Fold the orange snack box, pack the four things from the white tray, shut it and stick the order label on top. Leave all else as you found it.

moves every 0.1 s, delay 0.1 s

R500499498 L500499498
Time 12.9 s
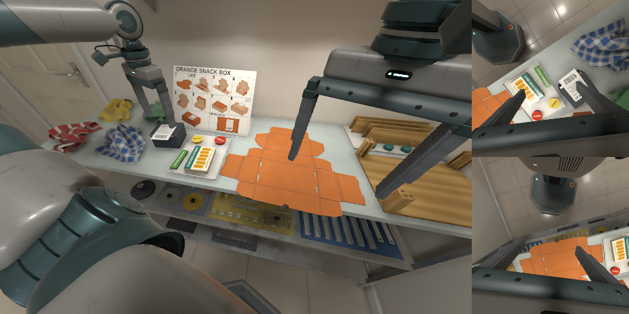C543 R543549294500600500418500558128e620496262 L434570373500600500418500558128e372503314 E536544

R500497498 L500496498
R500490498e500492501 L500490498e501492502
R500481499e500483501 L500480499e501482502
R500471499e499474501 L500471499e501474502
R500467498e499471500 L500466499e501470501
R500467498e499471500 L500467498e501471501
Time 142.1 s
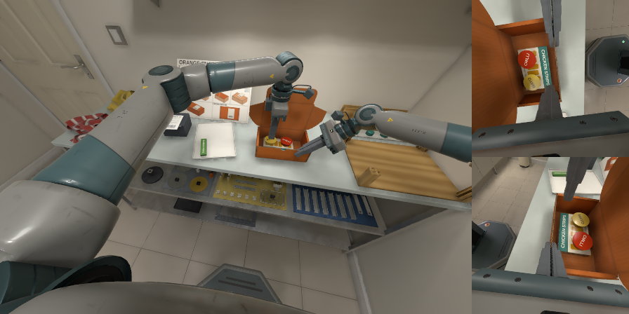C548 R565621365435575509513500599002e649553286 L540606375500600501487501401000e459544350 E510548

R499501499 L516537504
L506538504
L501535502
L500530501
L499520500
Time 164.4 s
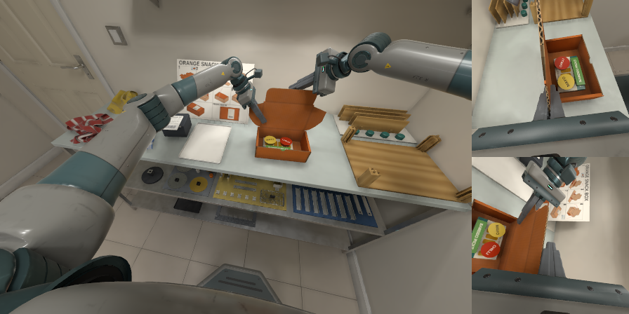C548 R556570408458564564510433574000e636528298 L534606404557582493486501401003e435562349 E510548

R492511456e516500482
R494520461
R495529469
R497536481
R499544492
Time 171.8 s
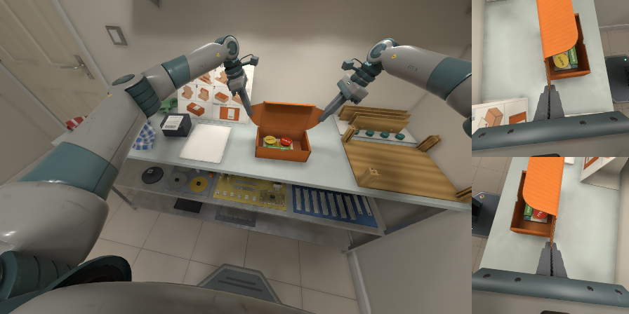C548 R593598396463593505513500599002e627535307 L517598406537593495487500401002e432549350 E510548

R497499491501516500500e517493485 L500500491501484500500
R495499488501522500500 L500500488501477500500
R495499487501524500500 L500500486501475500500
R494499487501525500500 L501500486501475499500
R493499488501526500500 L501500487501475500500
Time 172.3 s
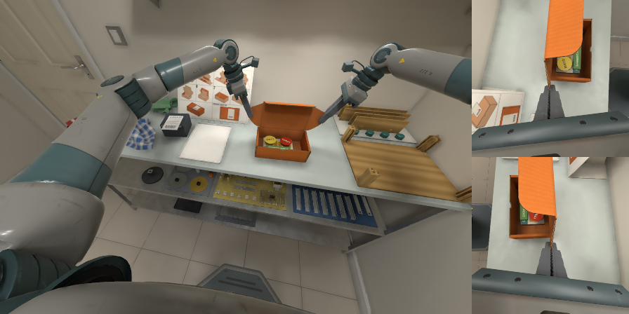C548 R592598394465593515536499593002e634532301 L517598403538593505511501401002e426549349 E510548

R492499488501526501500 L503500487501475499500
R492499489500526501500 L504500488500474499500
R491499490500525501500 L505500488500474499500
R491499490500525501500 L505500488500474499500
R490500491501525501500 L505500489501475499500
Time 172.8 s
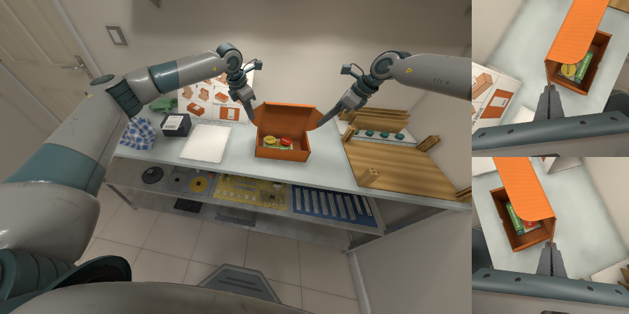C548 R590598390472592528566498575002e641528293 L519598399534592520545502411002e420548348 E510548

R490500491501525501500e499484496 L506500489501475499500
R489499492501526501500 L506501490500475499500
R489499493500526501500 L507500490500475499500
R488499494500526501500 L507501491500475499500
R488499494500525501500 L508501491500475499500
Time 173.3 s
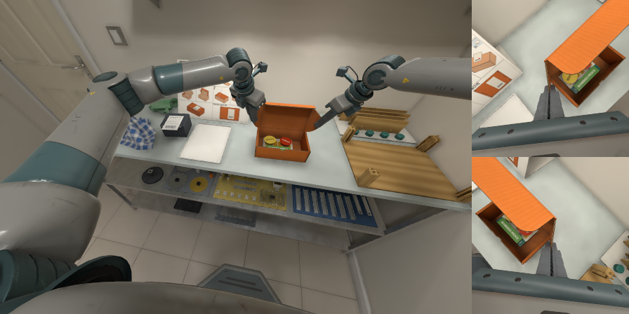C548 R586599387483591537589497546002e642521289 L521599395526591532573503432002e422547349 E510548

R488499495500525501500 L508501492500475499500
R488499496500525501500 L509501493500475499500
R488499497500525501500 L509500494500474499500e527496503
R488499498500525501500 L510500495500474499500e531496503
R488499499500525501500 L510500496500474499500e530497502
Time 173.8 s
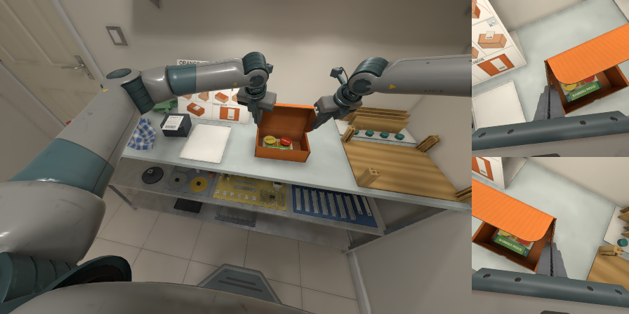C548 R582599385496591542599499513002e637516292 L525599393515591540592501462002e430545350 E510548

R489500499501525501500 L509501495501476499500e531500502
R491503496506520500500 L506504494506481498500e521502501
R493506493512513499500 L503507492512487497500
R495510490518507498500e505508497 L500511489518493497500
R497512488521503497500 L498513487521497497500
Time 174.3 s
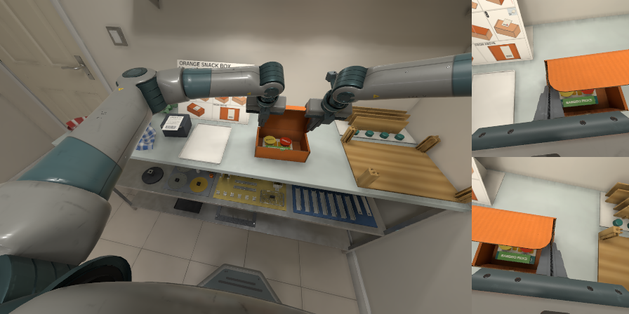C548 R578600384507586550599500485002e632512296 L528600391506586550599500489002e440545350 E510548

R498514488522501497500 L497515488523499497500
R498515489523500497500 L497516489524499497500
R497516489524500497500 L497517490524499497500
R497516490523500497500e513557503 L498516490523499497500
R498511493517501498500e512548501 L498512493517500498500
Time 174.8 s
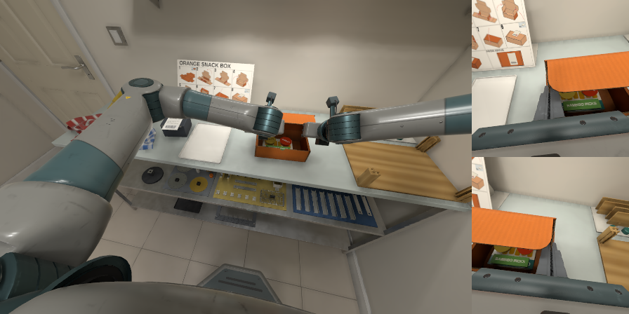C548 R578606380511565575599501484002e638522295 L528606387509565575599498490002e439551351 E510548

R498506495
hold
hold
hold
hold
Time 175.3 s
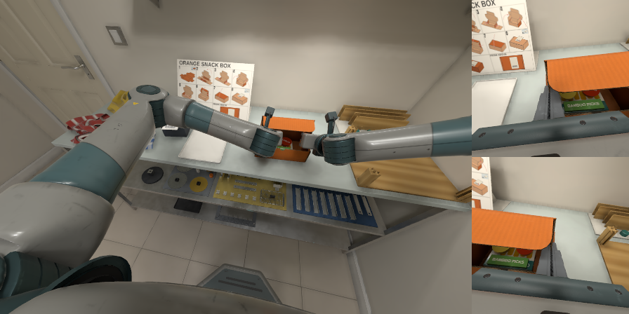C548 R577608379513556582599502484002e640534295 L528608385510556582599498489002e440556351 E510548

R499500500500500500514
L499500499
L499500499
hold
R498497493
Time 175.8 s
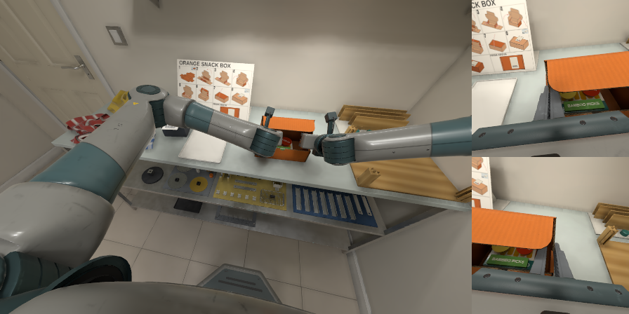C548 R577608379512556582599502484016e640535295 L528608385510556582599498489002e440556351 E510548

R497495482
R495493472e506498494
R495493467e505498494
R496492469497499497503e502489496
R500490477492497492500
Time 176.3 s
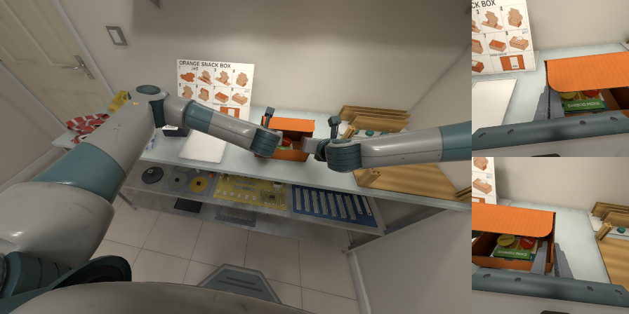C548 R576606371512556582599502484017e642534293 L528608385510556582599498489002e440556351 E510548

R504486485487495487500
R507485489484494484500
R508484491483494482503e486454501
R509484491482494482500
R508483491482493482500
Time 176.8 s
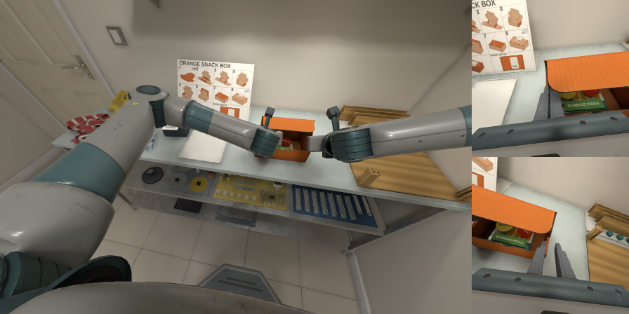C548 R579602365518566573598481492022e640522292 L528608385510556582599498489002e440556351 E510548

R509483491482494482500
R509482491483494482504e482470503
R509482491483494482500
R509482491483493482500
R509482491482493482500
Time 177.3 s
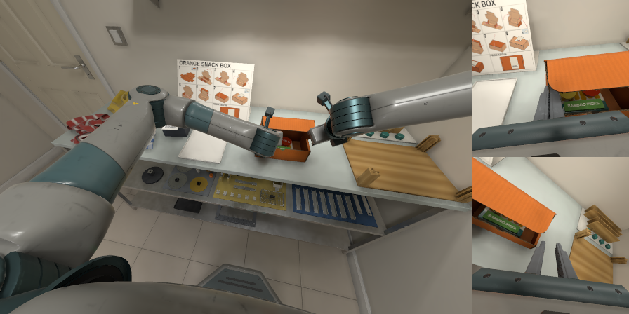C548 R582595362530576558590457508026e633508293 L528608385510556582599498489002e440556351 E510548

R508483493483493483505
R505483495484493485500
R501484499486490491500
R496486503489486500500e506492489
R492488507492483508505e520500481
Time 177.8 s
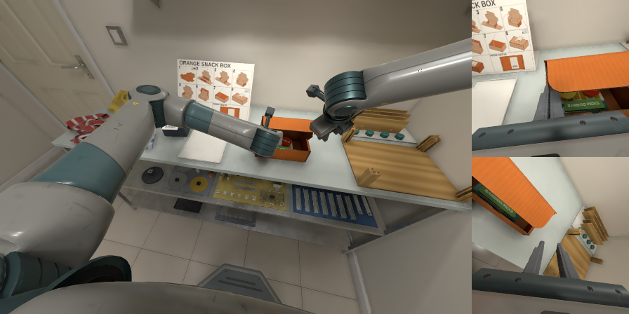C548 R585589360540580545578445529031e625498294 L528608385510556582599498489002e440556350 E510548

R489489510494481512500
R486490511494480514500
R485490512494480515500
R484489512494480515505
R484489512495480515500
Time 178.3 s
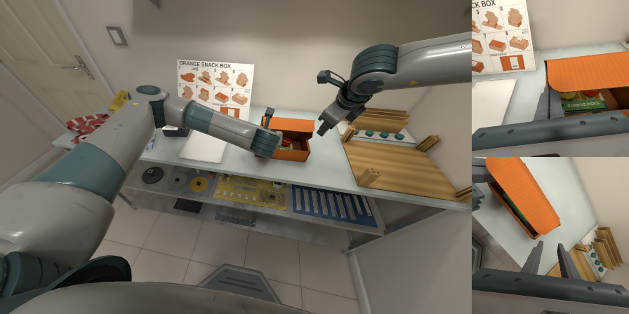C548 R580585364515589543575461554041e634500286 L528608385510556582599498489002e440556351 E510548

R484488511495480515500
R484488511495480515500
R484488510494480515505
R484488510494479515500
R484488510494479515503
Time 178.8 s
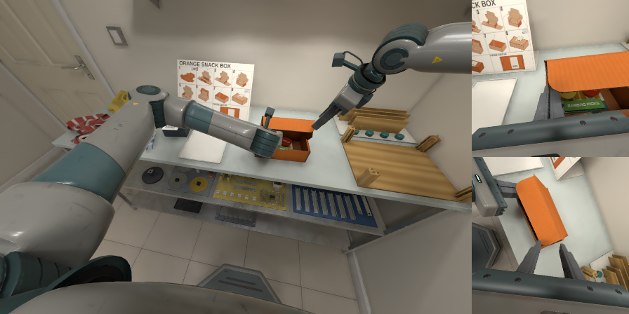C548 R574581369485592536563481576046e641507283 L528608385510556582599498489002e440556351 E510548

R483488511494480515500
R482490512494480515500
R480495512493480513500
R476502513492479512500
R471510515491478510500e471524542
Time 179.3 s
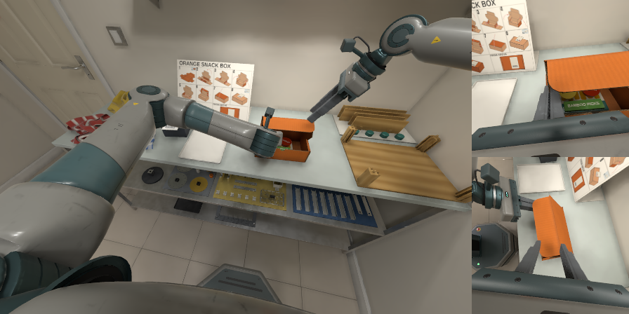C548 R568578373460590519541500591049e641517288 L528608385510556582599498489002e440556351 E510548

R469516516491479508500
R471519515492482506500
R477519511494486504500
R486519506
R493515502
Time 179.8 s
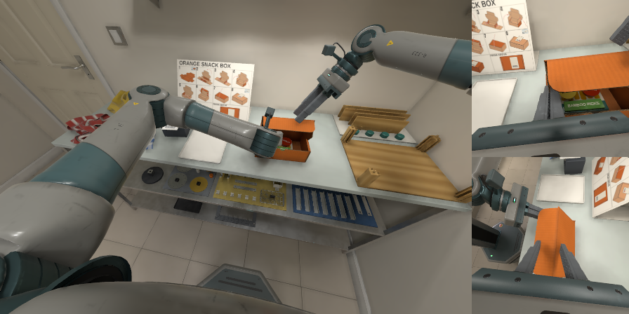C548 R558584379449586496516514598049e630525303 L528608385510556582599498489002e440556350 E510548

hold
hold
hold
R500500499
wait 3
R499500500
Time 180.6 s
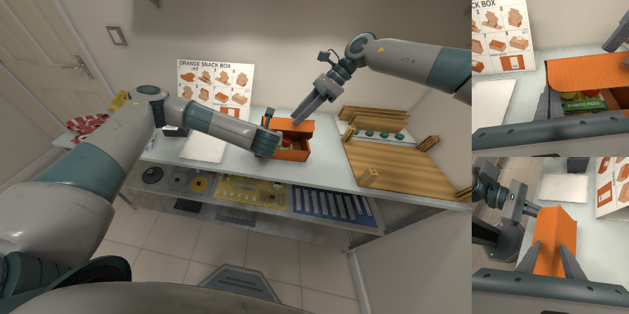C548 R557588380449586495514514598049e628528305 L528608385510556582599498489002e440556350 E510548

hold
hold
hold
L499500499500499500514
hold
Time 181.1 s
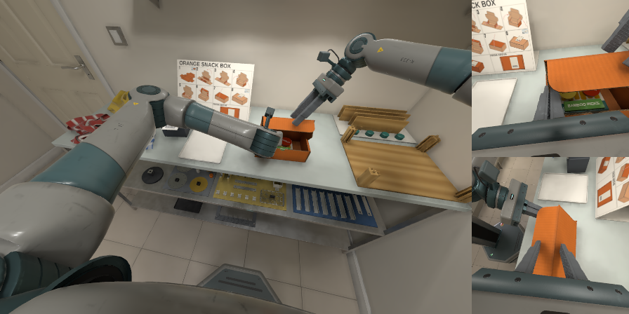C548 R557588380449586495514514598049e628528306 L528608385510556582599498489003e440556350 E510548

hold
L499498500500500500500
L499498498
L497497490e501489501
L496495478e507481501
L494493469e511473501
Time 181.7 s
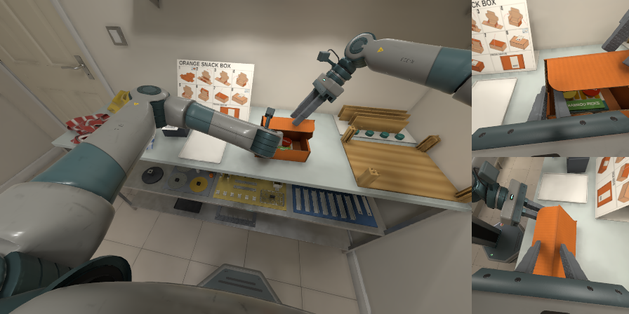C548 R557588380449586495514514598049e628528305 L528608385510556582599498490016e440556350 E510548

Re497501503 L492492467e511470500
L477489477e496458499
R499500499501500500500 L460485490e471459498
R499505497505500499500 L449484502499501503500e453464496
R498511495510500498500 L447486505499503505503e448473493
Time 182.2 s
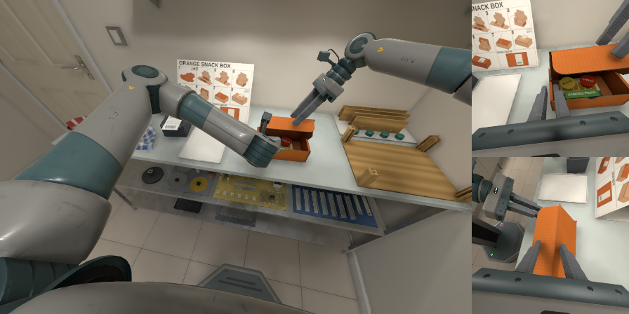C548 R557588380449586495514514598049e627528306 L522605375510555583599498489016e440542350 E510548

R498515493514500497500 L450489507499507510500e447475491
R498517493517500497503 L453490507500511515500e449474488
R499518494518500497500 L456492508500513519500e453474487
R499519495519500497500 L458495507500514520503e459475485
R499519496519500497500 L461496507500514520500e461476485
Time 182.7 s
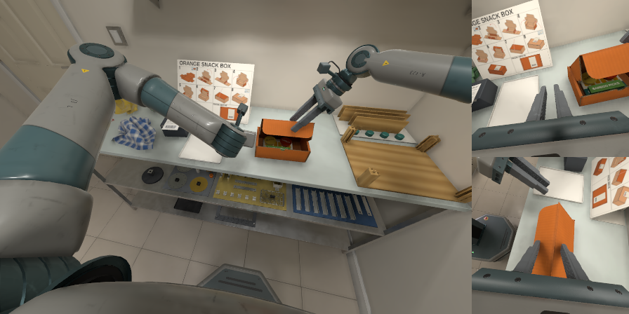C548 R557593378452587511515496599053e635529299 L502600378510557581597512479019e420531347 E510548

R499519496519500497495 L463497506500515520500e464477484
R499518496520500497500 L464496506500515521500
R499518494519500497500 L464496506499515521503
R499518494517500498497 L464496506499514521500
R498518493513499498500 L464497506499514520500
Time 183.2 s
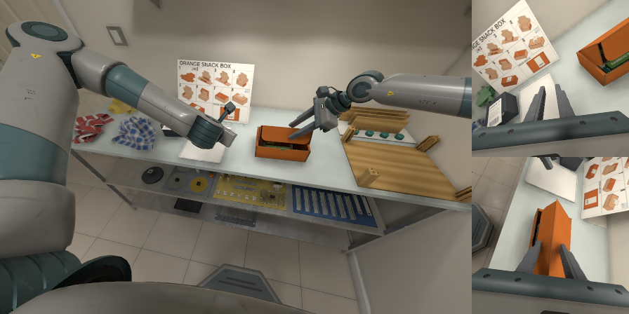C548 R557600377455583534514469594048e643530291 L488599381510560579584538460025e406522341 E510548

R498519492508499499500 L464497506500515520500e461499481
R498520491503500500504 L464497507500515520503e458504480
R498518491493500501500 L463497507500515520500e459513480
R498515492484500502503 L463497507500515520500e462510479
R499511492478500503500 L463496506500515520500e462512478
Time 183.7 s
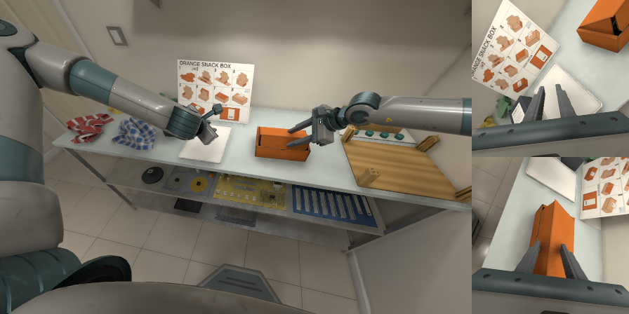C548 R556607374456579543513458590050e646533288 L474598383509563577560558445028e390520332 E510548

R498509491475500504500 L464496506500515520504e465510478
R498508491474500504500 L464496506500515521500e465513478
R497507491473500504500 L464496506500515521500e469510478
R498508492473500504500 L461497506500515521500e469509476
R498509493474500504500 L458498507501514520500e468512474
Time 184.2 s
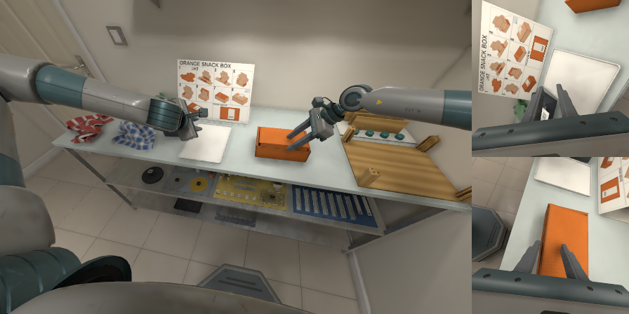C548 R556611372452586517515489598053e641535295 L459597386506566575529571435032e376524323 E510548

R498508495481500504500 L456501507500513518500e467514472
R498503496 L455505507500511516503e466519471
R499491497 L451510507500508511500e465526467
R500481498498500500494 L447515507e466527464
R509476506500500498500 L442520508
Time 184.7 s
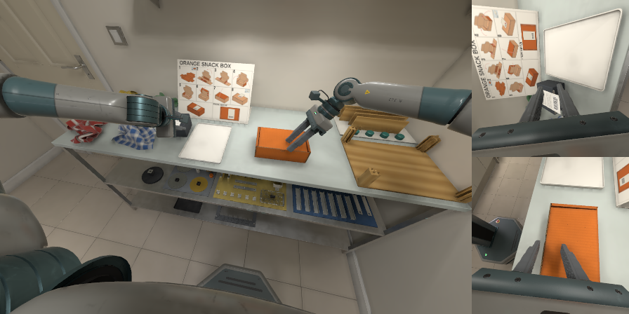C548 R556613370449586497515513598052e635538301 L442598389503567574500574433035e363530311 E510548

R520477515503500497490 L440522508
R533486524505499495500 L453518506
R542494531507499494490
R547497535508499493500
R548499535508500493500e494498505
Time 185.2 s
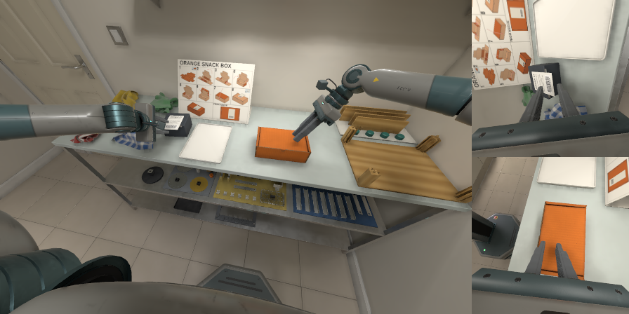C548 R564606377453588499515509599027e635535302 L422606392503567574498574433035e351539297 E510548

R537499525506500495500
R522499514
R509499505502500498500
hold
hold
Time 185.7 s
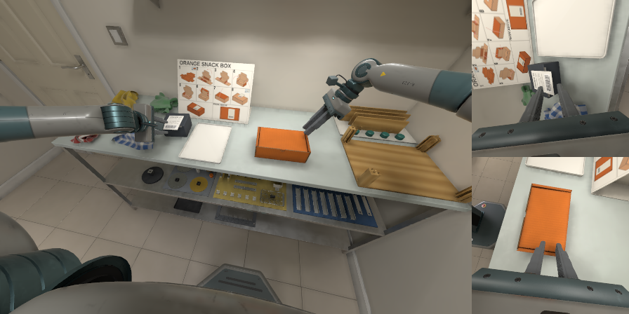C548 R577606386458590506514501599027e633535302 L421606392503567574498574433035e351539296 E510548

hold
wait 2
R501499498 L502499499
hold
hold
R501499499
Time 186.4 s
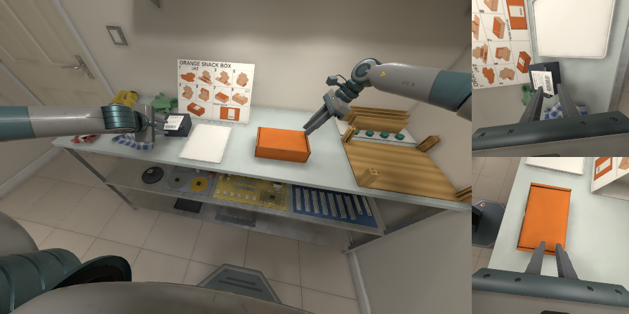C548 R577606387458591506514500599027e634534302 L421606392503567574498574433035e351539296 E510548

hold
hold
L500505508
L500511517501501500500
L500516523
L501518522
